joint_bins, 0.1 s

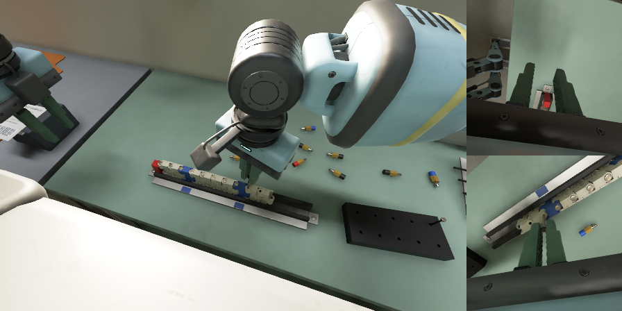R joints 124 7 -87 106 96 -91 119, 379 48 109, 0 1 -100, 34 94 1, 7. L joints 115 89 -67 129 102 -105 -49, 340 409 156, 0 0 -100, 100 -1 0, 26. Torso joints 389. Base. Head 17 54. Camera 190 22 432, 56 17 -81, 30 -95 0

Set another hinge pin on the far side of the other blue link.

126 128 123 129 125 132 128 0 127 128 127 128 127 129 128 61 129 128 128 128 128 128
